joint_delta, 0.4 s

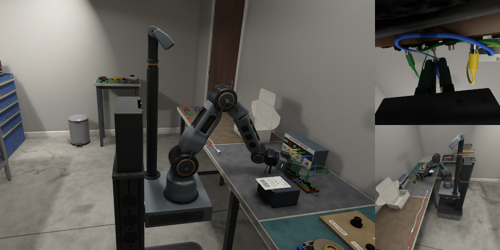R joints -1 21 126 -151 47 -15, 590 -55 66, 91 -34 -23, 35 94 0, 10. Torso joints 393. Base. Camera -145 -886 598, 22 91 -35, 98 -21 6

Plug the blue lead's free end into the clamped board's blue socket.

R500510501495509507490 B500500500
